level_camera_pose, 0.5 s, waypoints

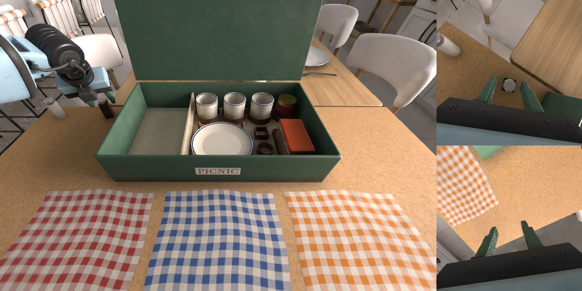R 440 205 226, 0 100 1, 27 -1 96, 50. L -363 331 484, -16 89 44, 94 0 35, 49. Base. Head 0 48. Camera 392, 0 74 67, 100 0 0
R610551306500600501527499596050 L409583371484589544594500535049 B500500500 E500500

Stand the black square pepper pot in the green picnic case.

L409586371
